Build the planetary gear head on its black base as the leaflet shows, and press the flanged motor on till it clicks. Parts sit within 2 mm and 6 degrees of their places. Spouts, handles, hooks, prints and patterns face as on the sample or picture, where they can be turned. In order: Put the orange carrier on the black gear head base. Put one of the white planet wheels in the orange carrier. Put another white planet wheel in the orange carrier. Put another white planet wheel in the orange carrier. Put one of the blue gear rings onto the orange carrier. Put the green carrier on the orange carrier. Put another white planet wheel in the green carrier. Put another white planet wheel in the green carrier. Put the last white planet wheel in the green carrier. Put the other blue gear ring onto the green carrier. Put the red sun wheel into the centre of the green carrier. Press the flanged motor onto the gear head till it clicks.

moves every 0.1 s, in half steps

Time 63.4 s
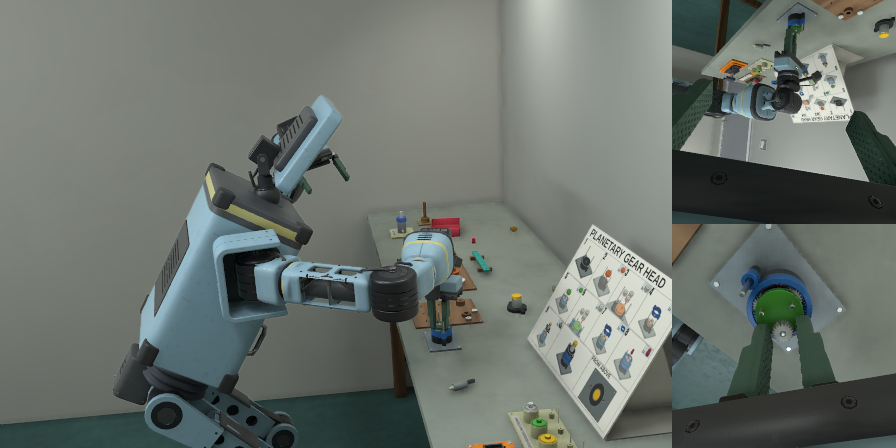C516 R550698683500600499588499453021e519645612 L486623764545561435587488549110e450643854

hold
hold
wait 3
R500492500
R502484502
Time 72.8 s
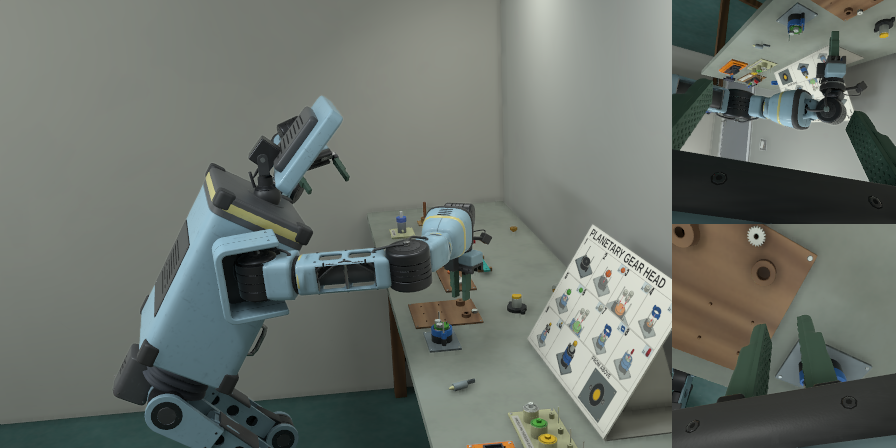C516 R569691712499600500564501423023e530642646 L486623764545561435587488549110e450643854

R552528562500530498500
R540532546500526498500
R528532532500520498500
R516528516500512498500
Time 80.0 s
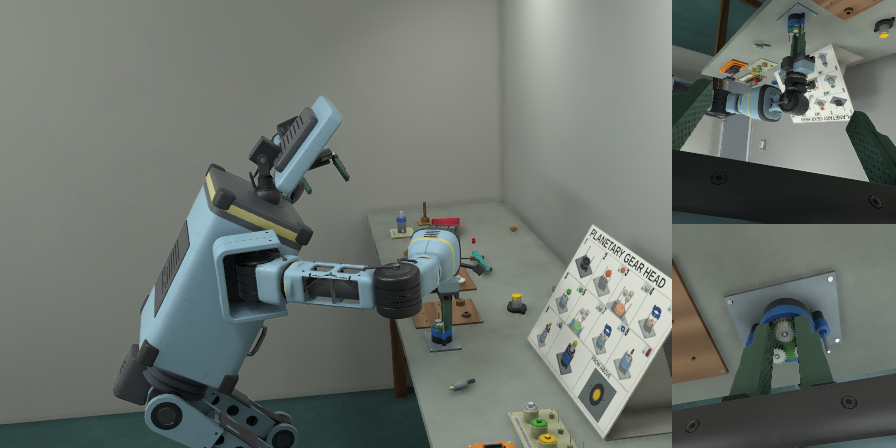C516 R555697686500600500502500400019e521645616 L486623764545561435587488549110e450643854

R471464492
R459454488e487474478
R452448485
R456452486
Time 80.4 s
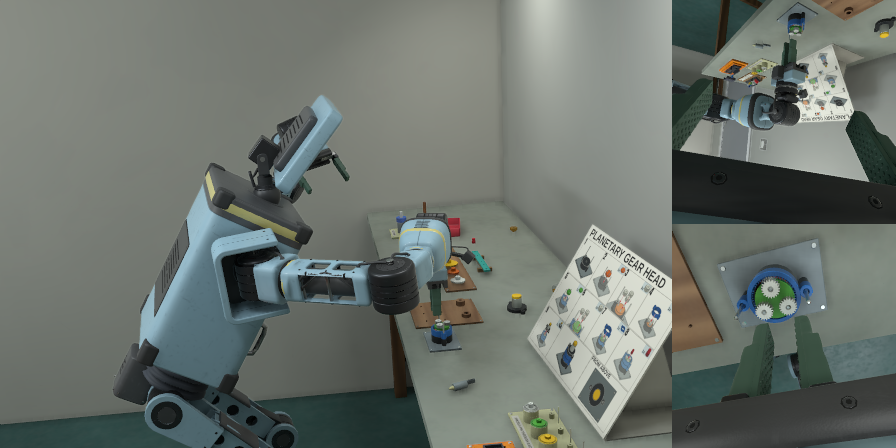C516 R547687683501600500502500400019e518640612 L486623764545561435587488548110e450643854

R463462489
R475472492
R484482496
R492492497
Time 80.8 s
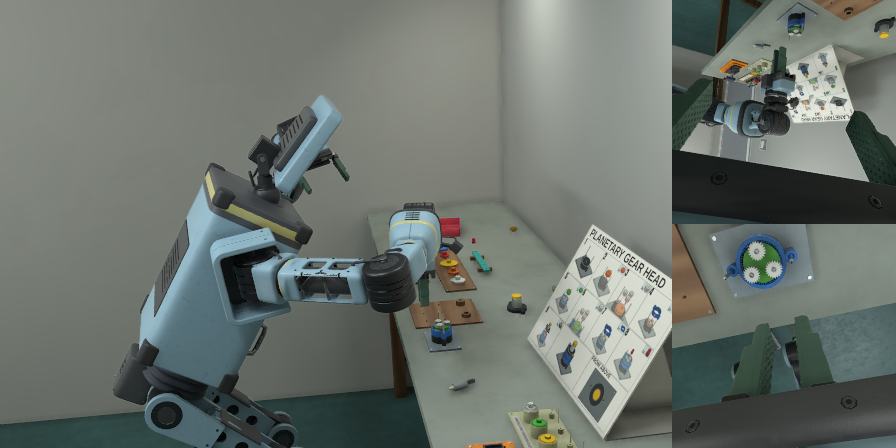C516 R541681682501600500502500400019e517638609 L486623764545561435587488549110e450643854

hold
hold
hold
B502498500
B509493500
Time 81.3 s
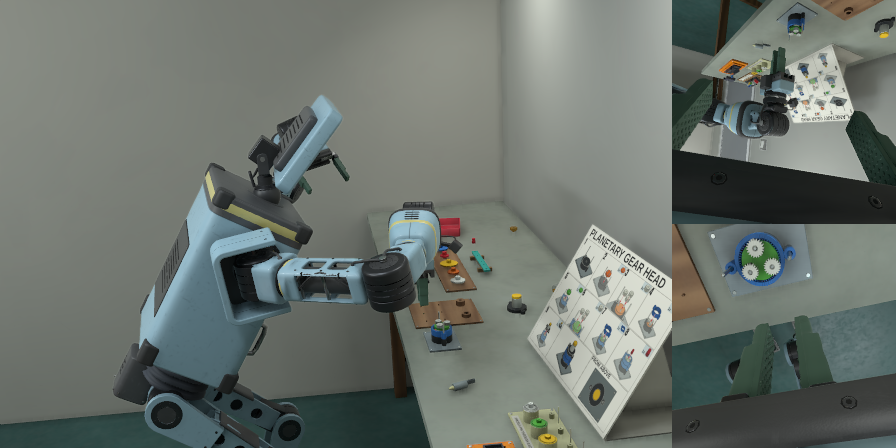C516 R540680681500600500502500400019e517638609 L486623764545561435587488549110e450643854

B519486500
B529480500
B537474500
B543469500
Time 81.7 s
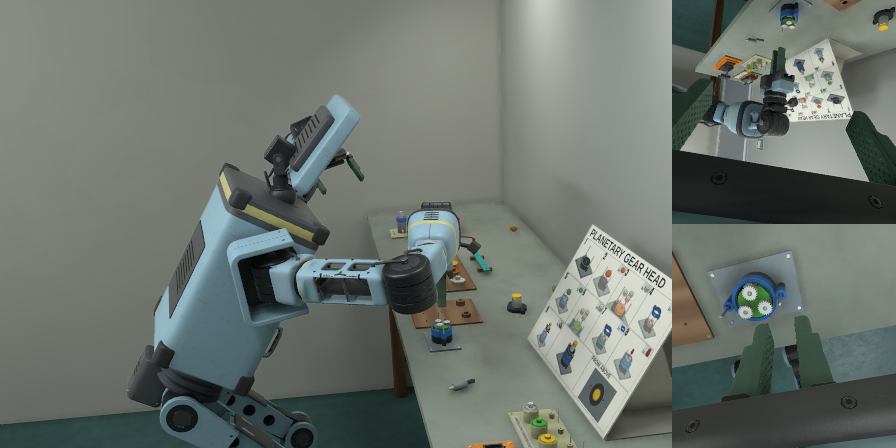C516 R553680676500600500502500400019e529638604 L499623758545561435587488549110e462643849

B546467501
B547466501
B545467500
B541470500
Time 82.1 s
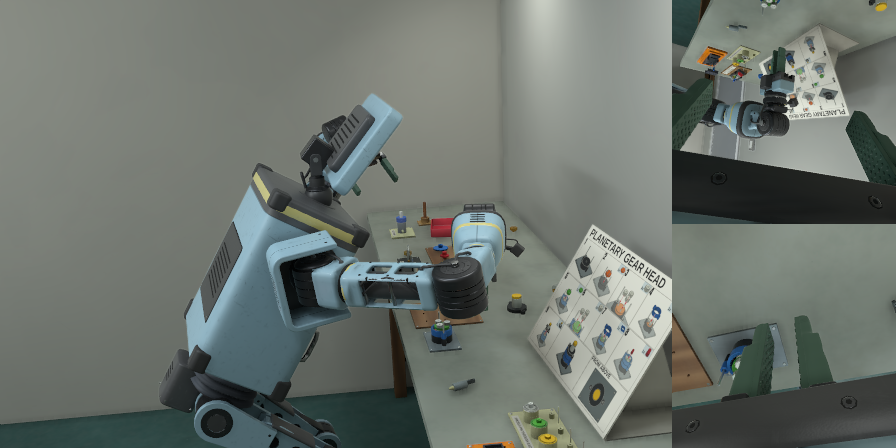C516 R576681666500600500503500400019e552638594 L522623748545561435587488549110e485643839

B535475500
B528480500
B518487500
B508494500
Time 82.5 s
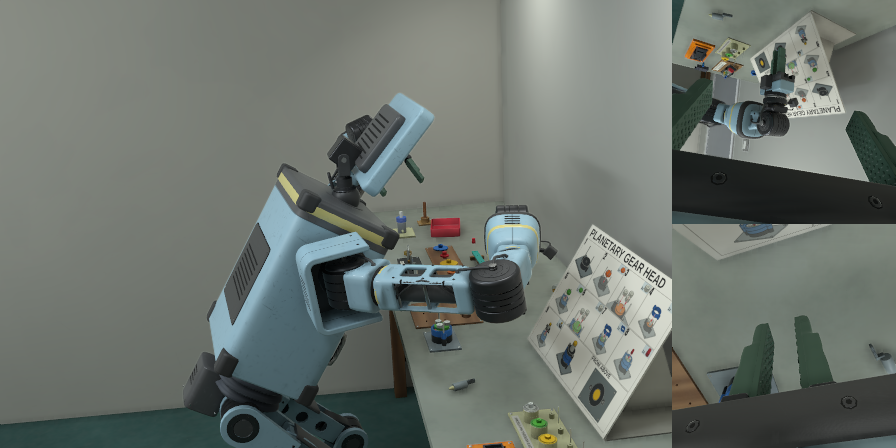C516 R591681660500600500503500400019e567638588 L537623742545561435587489549110e499643833

hold
hold
hold
hold
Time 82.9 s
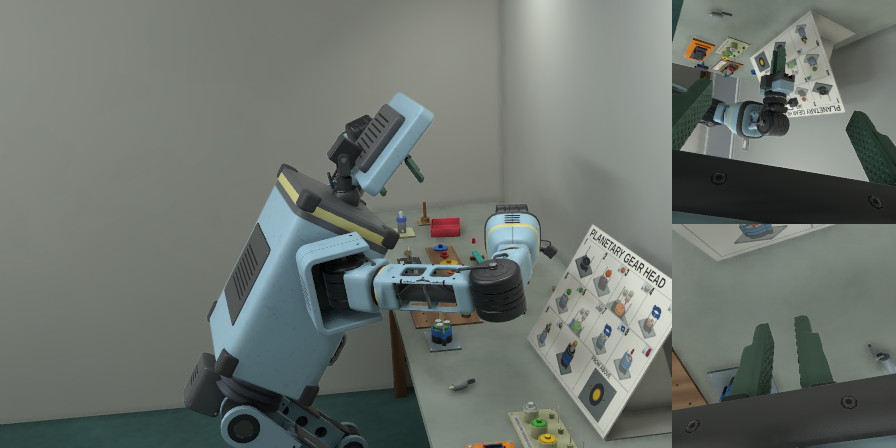C516 R590680660500600500503500400019e567638588 L536623742545561435587488549110e499643833

hold
hold
hold
R500494498
R501484494500502498500
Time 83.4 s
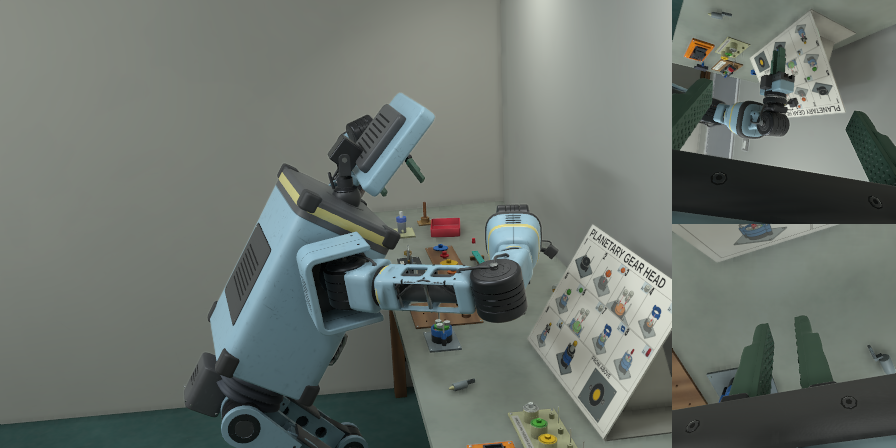C516 R591680660500600500503500400019e567637588 L536623742545561435587488549110e500643833

R503474482499506496500
R505468466497508495500
R508468443497510494500
R513470423497512492500
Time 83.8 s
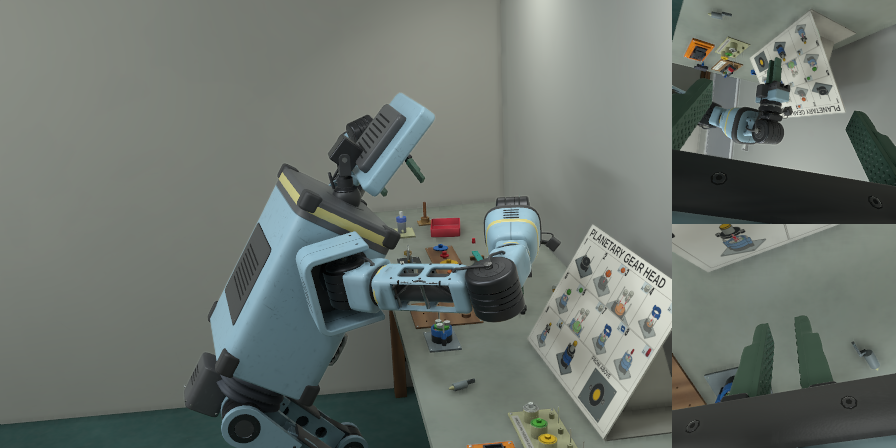C516 R592674653504600499497499400019e563635583 L536623742545561435587488549110e500643833

R515474407497514492500
R516478397495516491500
R519484392495516489500
R519488392495516489500e439504447
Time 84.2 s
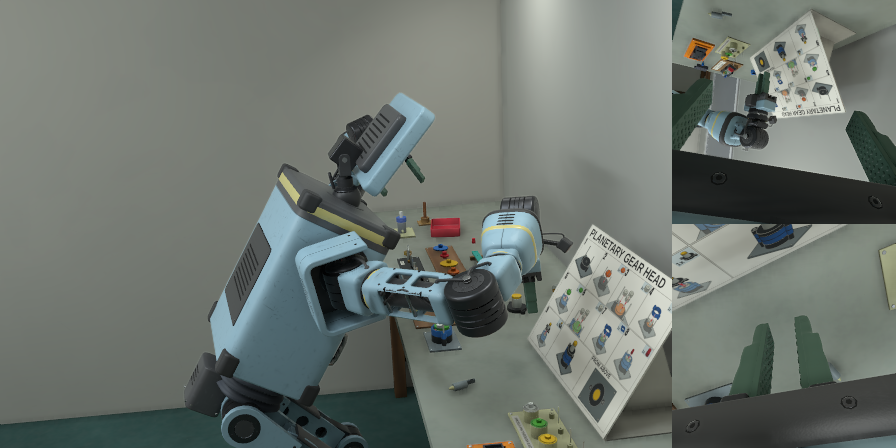C516 R595669631511599496486497401019e552636570 L536623742545561435587488549110e500643833

R522492390493516489500e437506449
R522496390493516489500e441510457
R524500390495516489500
R524500390495516489540
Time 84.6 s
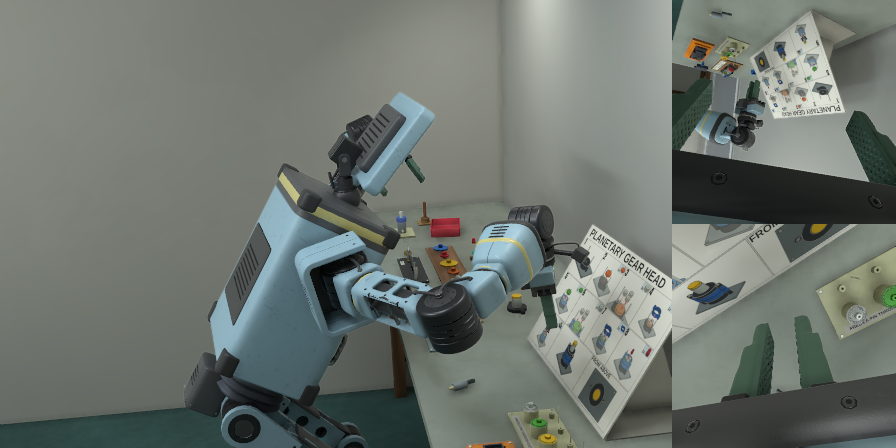C516 R598668610517598491475495403019e538638560 L536623742545561435587488549110e499643833

R526504390495516489540
R527506393493518489540
R529510393494518487527
R531512391496516487500
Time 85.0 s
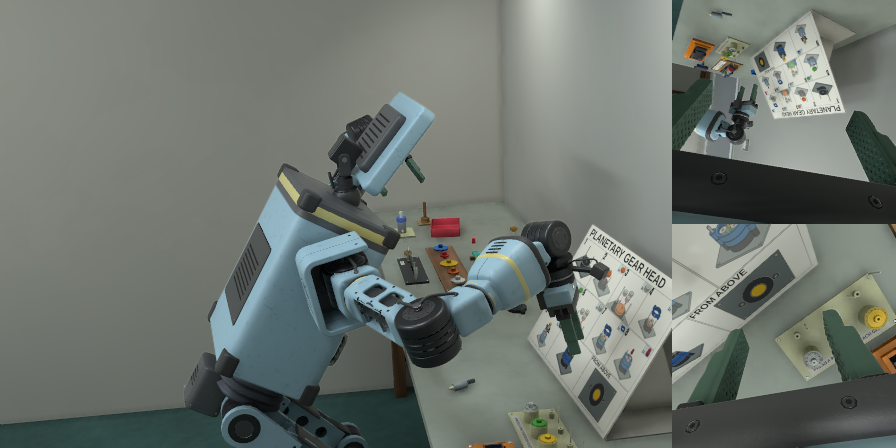C516 R604669587523596485462494407062e529641555 L536623742545561435587488549110e499643833

R531514391495516489500
R533518396495516489500
R537522398494516487500
R541526399494516487500
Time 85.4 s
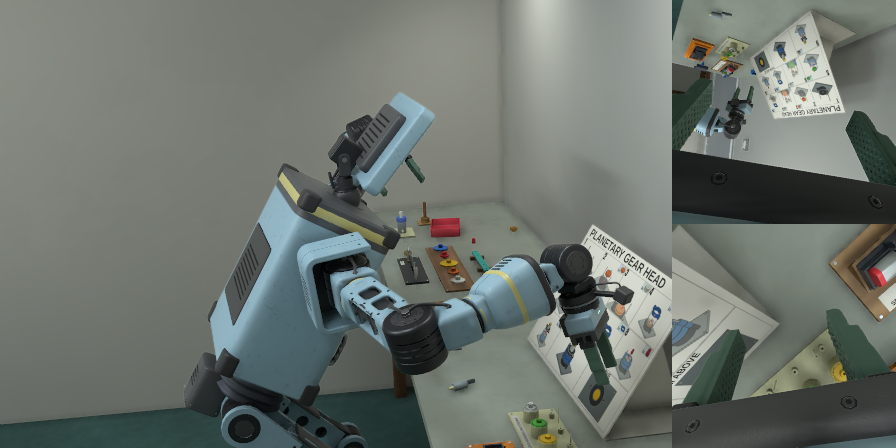C516 R611673560529593478450495414067e524643553 L536623742545561435587488549110e499643833

R544532401495516489500
R548538406495516489500
R552546414495516489500
R557554425496516487500
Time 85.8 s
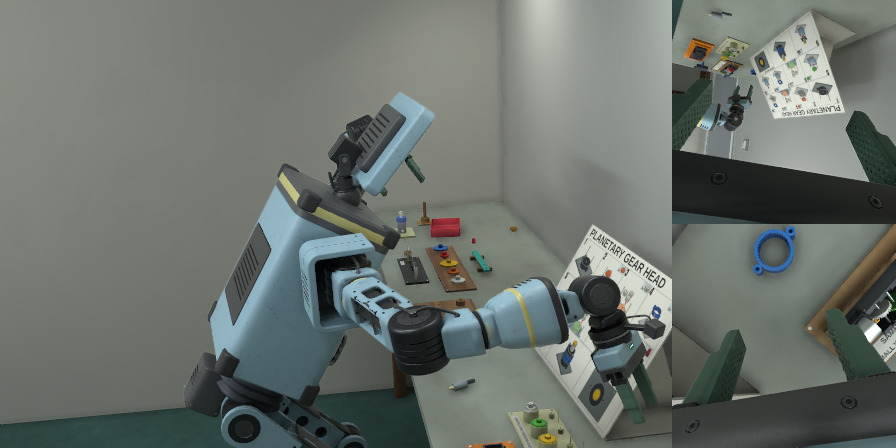C516 R621681540532590472439497421067e527644554 L536623742545561435587488549110e499643833

R557558441495516489500e540504516
R554558457495514489500e546504519
R550548477497510492500e541506522
R540542491499508494500e536508519
